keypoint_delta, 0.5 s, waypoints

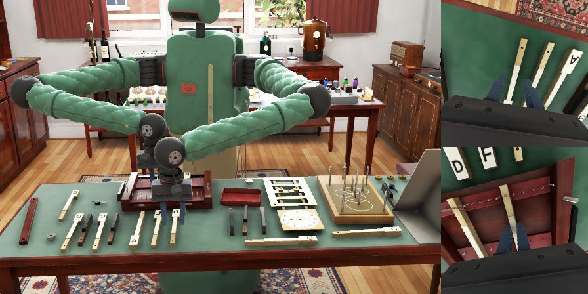R -223 642 1397, 0 100 0, -100 0 -4, 11. L -145 648 1173, 0 100 0, -100 0 -3, 40. Base. Camera 1490, 0 34 94, 100 1 0

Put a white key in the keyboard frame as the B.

R500500501489501499511501500 L499514501515500498489500498 B500499500
